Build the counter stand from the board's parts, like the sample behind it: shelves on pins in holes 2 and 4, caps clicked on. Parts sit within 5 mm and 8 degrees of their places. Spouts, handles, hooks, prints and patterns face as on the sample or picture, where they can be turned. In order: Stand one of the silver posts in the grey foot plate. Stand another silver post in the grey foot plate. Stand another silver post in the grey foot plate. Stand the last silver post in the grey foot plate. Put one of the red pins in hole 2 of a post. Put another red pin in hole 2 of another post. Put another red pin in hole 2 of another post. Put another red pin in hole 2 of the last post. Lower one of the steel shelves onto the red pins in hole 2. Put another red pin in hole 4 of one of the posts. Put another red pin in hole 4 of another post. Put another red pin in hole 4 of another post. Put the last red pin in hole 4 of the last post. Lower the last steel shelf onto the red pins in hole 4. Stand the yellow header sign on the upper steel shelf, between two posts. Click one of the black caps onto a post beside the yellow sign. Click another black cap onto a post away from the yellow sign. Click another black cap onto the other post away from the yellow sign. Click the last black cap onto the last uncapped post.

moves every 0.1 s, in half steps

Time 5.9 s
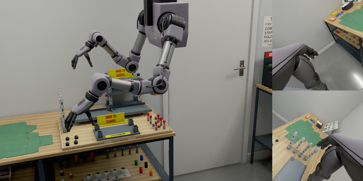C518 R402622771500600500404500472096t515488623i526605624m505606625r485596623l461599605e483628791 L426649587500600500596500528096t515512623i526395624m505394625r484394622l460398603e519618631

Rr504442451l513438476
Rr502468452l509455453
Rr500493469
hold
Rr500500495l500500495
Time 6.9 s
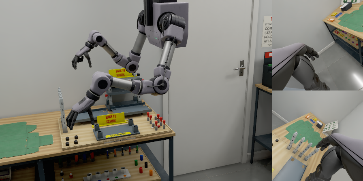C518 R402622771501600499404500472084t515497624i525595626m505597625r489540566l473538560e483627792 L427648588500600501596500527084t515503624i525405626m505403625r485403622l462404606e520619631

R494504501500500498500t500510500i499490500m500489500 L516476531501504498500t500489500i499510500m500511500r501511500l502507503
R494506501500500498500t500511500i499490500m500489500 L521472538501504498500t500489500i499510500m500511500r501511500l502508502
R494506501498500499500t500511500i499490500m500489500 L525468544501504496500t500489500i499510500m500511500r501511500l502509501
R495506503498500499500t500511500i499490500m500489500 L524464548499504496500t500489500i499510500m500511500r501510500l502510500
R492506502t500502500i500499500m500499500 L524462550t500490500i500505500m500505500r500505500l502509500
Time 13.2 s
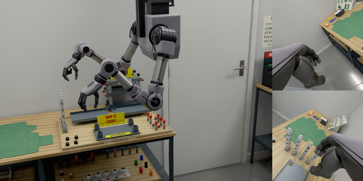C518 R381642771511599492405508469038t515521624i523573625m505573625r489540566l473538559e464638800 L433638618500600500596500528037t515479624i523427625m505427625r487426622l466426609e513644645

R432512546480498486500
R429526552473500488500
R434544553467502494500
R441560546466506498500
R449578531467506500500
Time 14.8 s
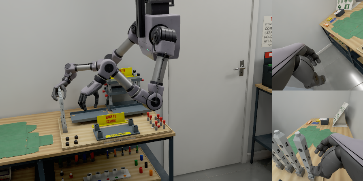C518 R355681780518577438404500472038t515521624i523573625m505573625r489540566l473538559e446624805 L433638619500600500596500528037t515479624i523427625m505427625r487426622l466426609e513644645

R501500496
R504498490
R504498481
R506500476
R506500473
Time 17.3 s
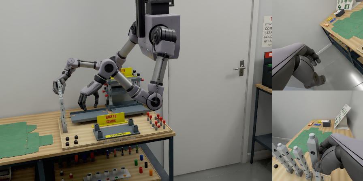C518 R360666772521577440404505473013t515533624i522560625m505561625r489540560l473538555e454629807 L433638619500600500596500528037t515479624i523427625m505427625r487426622l466426609e513644645

R545480484511500483500l500501498
R563492477515500481500r500501497l500501498
R580500465518498487500l500501498
R588502456517498497500
R593498450511500505500t506535483r500501499l500501498
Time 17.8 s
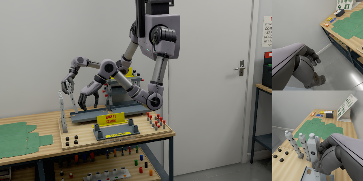C518 R380664763528583452405517475013t514533624i522560625m505561625r488541557l472539552e466636807 L433638618500600500596500528037t515479624i523427625m505427625r487426622l466426609e513644645

R597496449505502513500
R593496453492506514500
R589498458482508513500
R575500467478508509500
R561502470476508508500
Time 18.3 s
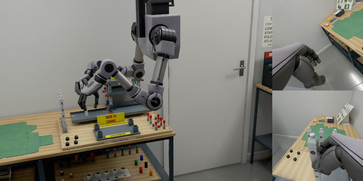C518 R403664752515580441402504480013t515533624i522560625m505561625r488542556l472540551e494644808 L433638619500600500596500528037t515479624i523427625m505427625r487426622l466426609e513644645

R540502480482506505500
R522502488489502503500
R507500496
R501500499497500500500
R500500500
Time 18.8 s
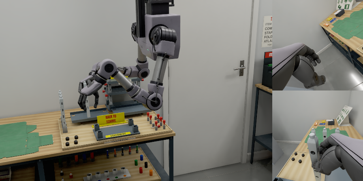C518 R407664749512575435402500482013t515533624i522560625m505561625r488542556l472540551e502644809 L433638619500600500596500528037t515479624i523427625m505427625r487426622l466426609e513644645

hold
B500501501
B501510511
B502525528
B503539544
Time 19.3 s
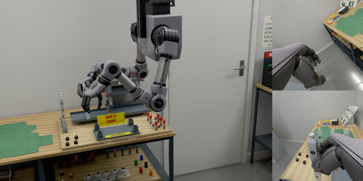C518 R407664736516575436403500477013t515533624i522560625m505561625r488542556l472540551e500644804 L441638607500600500594500533037t515479624i523427625m505427625r487426622l466426609e517644640

B503546552
Rm500481490r500501500 B503546551
B502538542
B501521524
hold
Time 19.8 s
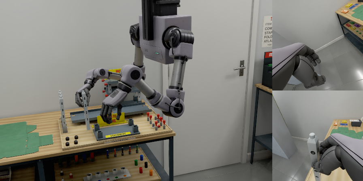C518 R412664699525575439407500463013t515533624i522560625m505561625r488543556l472540551e494644778 L465638576500600500588500547037t515479624i523427625m505427625r487426622l466426609e536644619

hold
hold
hold
hold
hold
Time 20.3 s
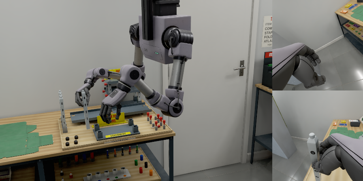C518 R412664701524575439407500463013t515533624i522560625m505561625r488543556l472540551e493644779 L463638578500600500589500546037t515479624i523427625m505427625r487426622l466426609e536644620

hold
hold
R509498496500502500500
R524498493498504501500
R546500485500506500500
R560500482500508500500
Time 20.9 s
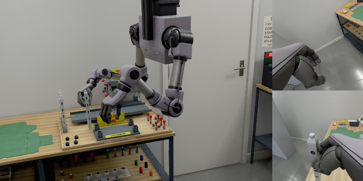C518 R417664699523575438406500466013t515533624i522560625m505561625r488543556l472540551e501645775 L463638578500600500589500546037t515479624i523427625m505427625r487426622l466426609e536644620

R568500481503510500500
R566502485504508499500
R548504488503506500500
R527504493
R510502497
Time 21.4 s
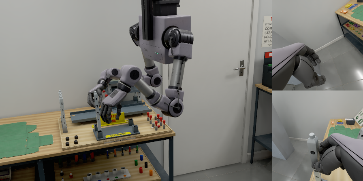C518 R431665695518576438404500472013t515533624i522560625m505561625r488543556l472540551e522646758 L464638578500600500589500546037t515479624i523427625m505427625r487426622l466426609e536644620

hold
hold
hold
R500500500
R502502499501502502500
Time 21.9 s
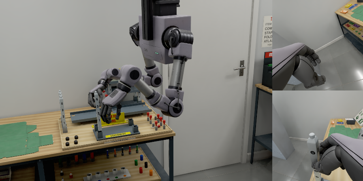C518 R431665695518577438404500472013t515533624i522560625m505561625r488543556l472540551e522646758 L463638578500600500589500546037t515479624i523427625m505427625r487426622l466426609e536644620

R502502499501502504500
R502504499501502504500
R500504500500502503500
R500504497500502503500
R502506499
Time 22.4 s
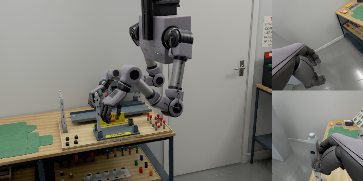C518 R432666695514577438404497474013t515533624i522560625m505561625r488543556l472540551e525646755 L463638578500600500589500546037t515479624i523427625m505427625r487426622l466426609e536644620

R500508500
R498510501
R498512501
R500510500
R500506500
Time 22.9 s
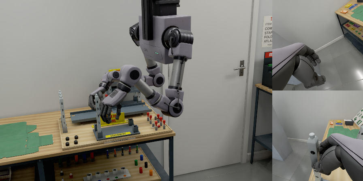C518 R432669695514577438404497474013t515533624i522560625m505561625r488543556l472540551e525646756 L463638578500600500589500546037t515479624i523427625m505427625r487426622l466426609e536644620

R500502500
hold
hold
R500502500
R500506500
R500512500500502500500
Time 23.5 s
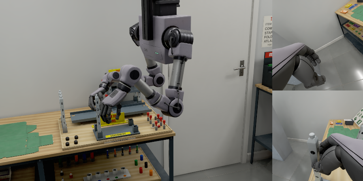C518 R432670695514577438403497474013t515533624i522560625m505561625r488543556l472540551e525645756 L463638578500600500589500546037t515479624i523427625m505427625r487426622l466426609e536644620

R501518502
R501522502
R500522500
R499520498t506534484m500480489
R500516500
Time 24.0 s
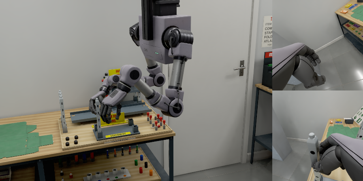C518 R432676695514577438403497475013t516533624i522560625m505560625r488543556l472540551e526645756 L463638578500600500589500546037t515479624i523427625m505427625r487426622l466426609e536644620

R500510500
R500508500t504527489i499485494m500485492
Rt501509498i500495499m500495498
R500502500t500499500i500501500m500501500
hold
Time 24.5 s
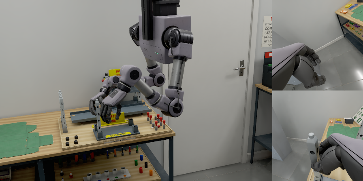C518 R432677695514577438403497475016t516530624i522562625m505562625r488543556l472540551e526645757 L463638578500600500589500546037t515479624i523427625m505427625r487426622l466426609e536644620

Ri500501500m500501500
Rt500500499
R500502500t500498500i500503500m500503500
Rt500494500i501506500m500506500r500499503l500499502
Rt499494500m500506500r500499505l501498505
Rt499497500i500503500m500503500r500499505l501498505
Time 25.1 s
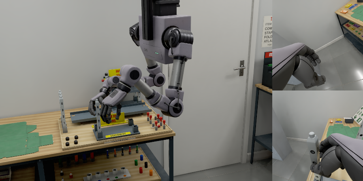C518 R432678695514577438403497475029t515525624i522568625m505568625r488542560l473538554e526645757 L463638578500600500589500546037t515479624i523427625m505427625r487426622l466426609e536644620

R501500502i500501500m500501500r500499505l500499505
R499500506t500497500i500504500m500504500r500499504l500500504
R496500515t500496500i500505500m500505500r500498504
R492498527
R489500540l500500501
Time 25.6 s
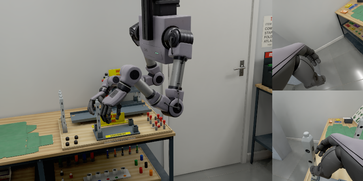C518 R431677698514577438403497475037t515521624i523573626m505573625r489540565l473538559e525645762 L463638578500600500589500546037t515479624i523427625m505427625r487426622l466426609e536644620

R479504554502498499500
R470510565505496497500
R458514572508492494500
R448520571509490491500
R434522574511488487500
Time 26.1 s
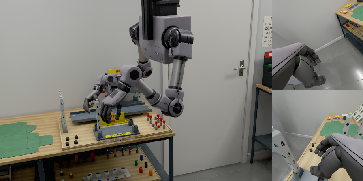C518 R420682718522580444405504468038t515521624i523573626m505573625r489540566l473538560e507637791 L463638578500600500589500546037t515479624i523427625m505427625r487426622l466426609e536644620

R428524575511484485500
R429522580511482485500
R433520582510484483500
R437516584506488484500
R439510583502492486500
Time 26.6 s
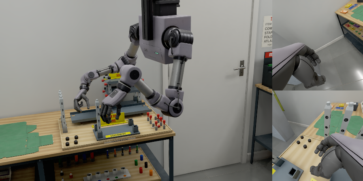C518 R402687741542579454413521456038t515521624i523573626m505573625r489540566l473538560e478625804 L463638578500600500589500546037t515479624i523427625m505427625r487426622l466426609e536644620

R437506584499496491500
R437504584497502495500
R436504582496510501500
R432504577493516507500
R427508569492518513500
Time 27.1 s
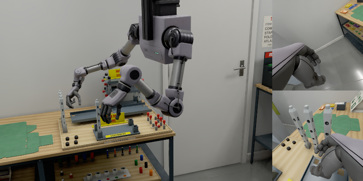C518 R383688763538576447410518461038t515521624i523573626m505573625r489540566l473538560e464618803 L463638578500600500589500546037t515479624i523427625m505427625r487426622l466426609e536644620

R423510557494518516500
R420512532494518519500
R423512508493514517500
R433510489495508513500
R447508477498504511500
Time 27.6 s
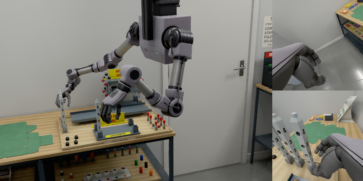C518 R363690767520576439404502472038t515521624i523573626m505573625r489540566l473538560e448619790 L463638578500600499589500546037t515479624i523427625m505427625r487426622l466426609e536644620

R468506479
R484504484500500503500
hold
hold
R498500501
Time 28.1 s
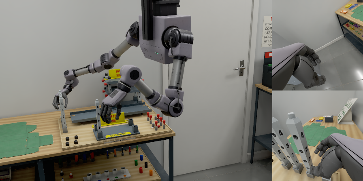C518 R360691764518576438404500472038t515521624i523573626m505573625r489540566l473538560e443618783 L463638578500600500589500546037t515479624i523427625m505427625r487426622l466426609e536644620

hold
R499500498
R502500496
R503500490
R504498482
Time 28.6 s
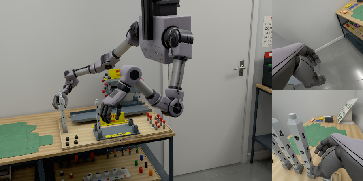C518 R359690763518577438404500472038t515521624i523573626m505573625r489540566l473538560e444618784 L463638578500600500589500546037t515479624i523427625m505427625r487426622l466426609e536644620

R507498475501500502500
R509500474
R508500477t500502500i500497500m500498500
R503500483t500505500i499495500m500495500
R503500490i499494500
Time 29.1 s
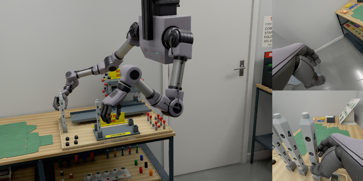C518 R361691757518577439404500472031t515524624i522570626m505570625r489540566l473538560e450622786 L463638578500600500589500546037t515479624i523427625m505427625r487426622l466426609e536644620

Rt500504500i499494500m500495500
Rt500503500i499494500m500495500
Rt500503500i499494500m500495500
Rt500503500i499494500m500495500
Rt500504500i499494500m500495500
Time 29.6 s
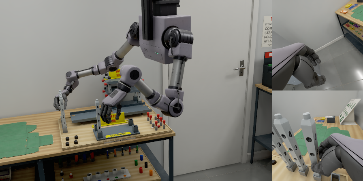C518 R361690757518577439404500472019t515528624i522561626m505563625r489540566l473538560e450623786 L463638578500600500589500546037t515479624i523427625m505427625r487426622l466426609e536644620

Rt500504500i500498499m500495500
Rt500499500i500499499m500495500
R500500500t501509498i499493498m500497498
Rt502524492i499485496m500491495r500501498l500500498
R500494500t504537484i498480493m500485492r500500497
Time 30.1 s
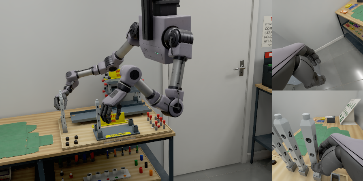C518 R361690757518577439404500472015t515529624i521559626m505560625r489540565l473538559e450623786 L463638578500600500589500546037t515479624i523427625m505427625r487426622l466426609e536644620

R500484500t505539482i498479491m500484492r500500497l500500497
R498470501i498478490m500483491r500500497
R498460501m500482491r500500497l500500498
R503452500500500497500r500500497l500500498
R509446499r500500497l500500498
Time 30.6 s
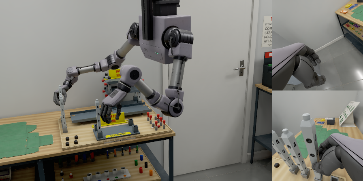C518 R362680757518577439404501472014t514530624i521558626m505559625r489540560l473538555e453621792 L463638578500600500589500546037t515479624i523427625m505427625r487426622l466426609e536644620

R525452494501500494500
R544462486500498490500t507538482r500501498l500501498
R566472475502496486500
R581482465507494485500
R589488456510494490500r500501499l500501498
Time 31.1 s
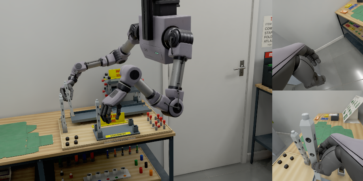C518 R378672751528578443405512470014t514530624i521558626m505559625r488541557l473539553e464615807 L463638578500600500589500546037t515479624i523427625m505427625r487426622l466426609e536644620

R591488448509496496500
R590488441508498501500
R587490436505500507500m500483491r500501499l500501499
R587496436500500510500
R588500437497500510500
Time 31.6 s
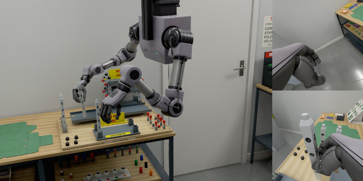C518 R403670734524582448405509470014t514530624i521558626m505559625r488543556l472540551e479613815 L463638578500600500589500546037t515479624i523427625m505427625r487426622l466426609e536644620

R587508443493500507500
R583516451487502506500
R571518462486504505500
R555518471490502503500
R535514477492502503500
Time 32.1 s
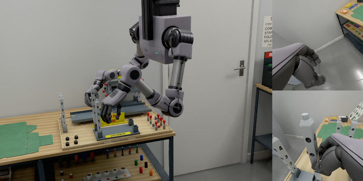C518 R422674723519578440404501471014t514530624i521558626m505559625r488543556l472540551e502626807 L464638578500600500589500546037t515479624i523427625m505427625r487426622l466426609e536644620

R518508487494502502500
R508504494
hold
hold
hold
hold
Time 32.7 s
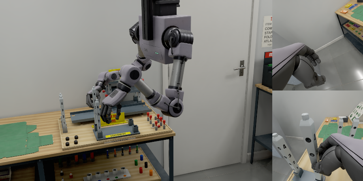C518 R424675721518577438404500472014t514530624i521558626m505559625r488543556l472540551e506628804 L463638578500600500589500546037t515479624i523427625m505427625r487426622l466426609e536644620

hold
hold
R498500501499502498500
R498502501499504498500
R500504500497504500500t508538481
R500508500498504501500
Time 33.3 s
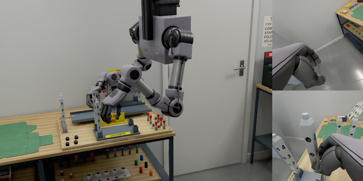C518 R423676721517576437403500474014t515530624i521559626m505559625r488543556l472540551e507628804 L463638578500600500589500546037t515479624i523427625m505427625r487426622l466426609e536644620

R498510501500504500500
R500510500
R500510500
R500510500
R501508502t504537482i498476489
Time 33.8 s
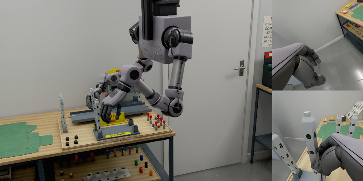C518 R423678721516576436403500476013t517531624i522560626m505559625r488543556l472540551e508630801 L463638578500600500589500546037t515479624i523427625m505427625r487426622l466426609e536644620

hold
hold
R503504500
R503500500
R503494500
R503490500
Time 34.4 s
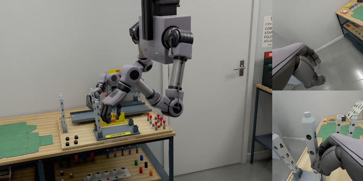C518 R423678721516576437403500476013t517531624i522560626m505559625r488543556l472540551e508630802 L463638578500600500589500546037t515479624i523427625m505427625r487426622l466426609e536644620

R500488500
R498490501
Rt503537482
R500498500
hold
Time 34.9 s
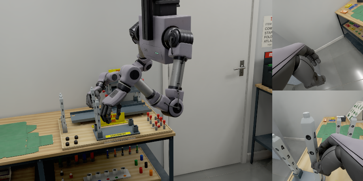C518 R423676721516576437403500476013t516531624i522560626m505559625r488543556l472540551e507629803 L463638578500600500589500546037t515479624i523427625m505427625r487426622l466426609e536644620

hold
R500500500498498501500
R500500500498498504500
R501500502496496505500
R501500502495496506500
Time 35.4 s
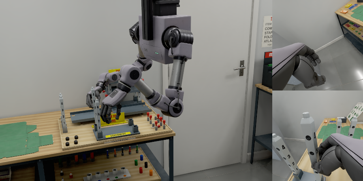C518 R424676721515575436403498474013t515531624i522559626m505559625r488543556l472540551e507628804 L463638578500600500589500546037t515479624i523427625m505427625r487426622l466426609e536644620

R500500503495496506500
R500504500
R502506499500498503500
R502508499
R501510502
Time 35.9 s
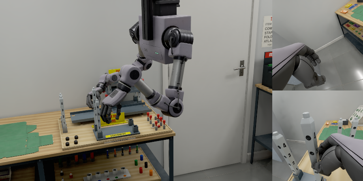C518 R424677721514574434404493472013t515531624i522559626m505559625r488543556l472540551e507627805 L463638578500600500589500546037t515479624i523427625m505427625r487426622l466426609e536644620

R498512501
R500510500
R500506500
hold
hold
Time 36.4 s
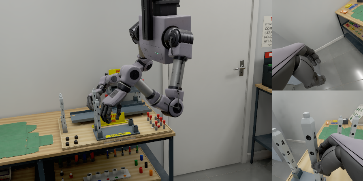C518 R424679722514574434404493472013t515531624i522559626m505559625r488543556l472540551e508628803 L463638578500600500589500546037t515479624i523427625m505427625r487426622l466426609e536644620

hold
R500504500t503536483
R499510498
R499518498502502499500
R500524500
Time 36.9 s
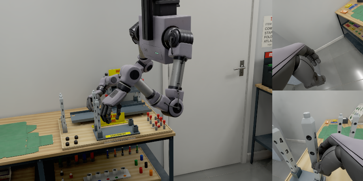C518 R423682721514575435404494473013t515531624i522559626m505559625r488543556l472540551e509630801 L463638578500600500589500546037t515479624i523427625m505427625r487426622l466426609e536644620

R500524500
R500524500
R500518500
R500510500t503529489i498481493m500487494
R498506501t501510497i499494498m500495498
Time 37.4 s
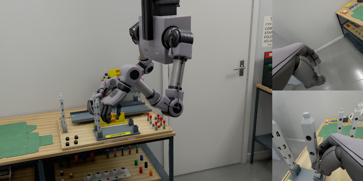C518 R424687721514575435404494473014t514531624i521559626m505559625r488543556l472540551e510632798 L463638578500600500589500546037t515479624i523427625m505427625r487426622l466426609e536644620

R500504500t500500499i500501500m500501500
Rt500500499
Rt499500500i500501500
Rm500501500
Rt500498500i500503500m500503500
Rt501495500i501508499m500507500r500499503l500499502
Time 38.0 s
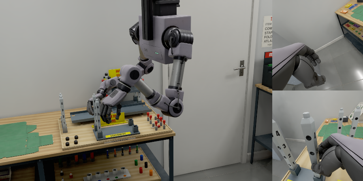C518 R424687721514575435404494473021t514527624i522563626m505563625r488543556l472540551e510633798 L463638578500600500589500546037t515479624i523427625m505427625r487426622l466426609e536644620

Rt501495500r500498506l501498505
Rt500498500i500504499m500503500r500497507l501497506
R498500501i500501500m500502500r500499506l500498505
R497500507t500498500i500504500m500504500r500500504l500500504
R496500512t500496500i500505500m500505500
